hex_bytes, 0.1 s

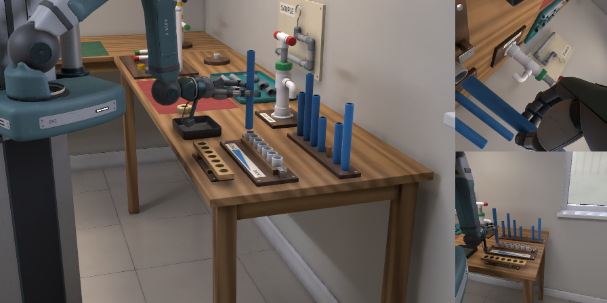R 57 441 1695, 99 6 -10, 10 -2 100, 16, tips 15 32 124, 23 62 125, 6 63 125. Base. Camera 1408, 0 34 94, 100 0 0

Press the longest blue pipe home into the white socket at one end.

81A7F4809800800800FD4800800800800800800800800800800800800
